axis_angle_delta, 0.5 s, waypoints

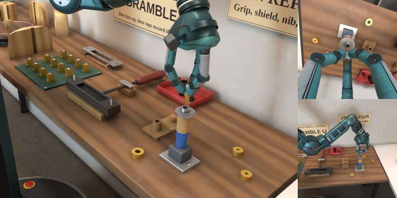R 568 -127 195, -1 0 -100, -64 77 0, 7, tips 0 -12 152, 9 5 153, -11 6 152. Base. Camera 622 -767 507, -18 86 -48, 97 23 5

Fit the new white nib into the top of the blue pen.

position: -0.1 -0.1 -0.3; rotation: 0.37 0.01 0.93 0.3; gripper: 0.0; thumb: 0.0 0.9 -0.5; index: -1.1 -0.6 -0.6; middle: 1.0 -0.6 -0.6
base: 0.0 0.0 0.0
